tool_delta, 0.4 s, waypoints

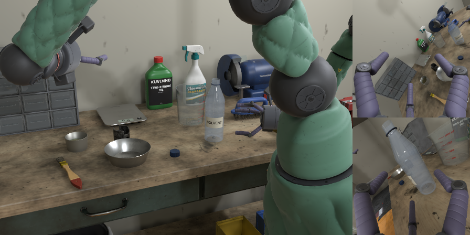R 203 472 1237, -99 0 11, 11 0 99, 102. L -223 174 914, 23 7 97, 92 31 -24, 102. Camera 568, 0 36 93, 100 0 0

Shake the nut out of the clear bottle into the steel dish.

R491501514499500500501 L500500500500500500500
